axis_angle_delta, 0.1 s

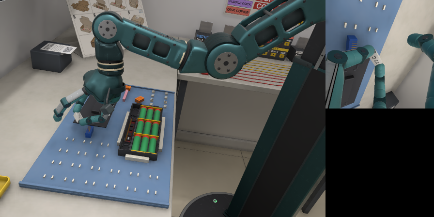R 551 -333 894, 43 -33 -84, 49 -69 53, 51, tips 0 -19 153, 49 28 153, -22 13 155. Base. Camera 769 194 1296, -59 -60 -54, -77 62 14

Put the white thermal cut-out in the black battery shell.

position: 0.3 0.6 0.1; rotation: -0.48 0.23 0.85 16.6; gripper: 3.6; thumb: 0.0 0.3 -0.1; index: 0.0 0.0 0.0; middle: 0.5 -0.3 -0.1
base: 0.0 0.0 0.0
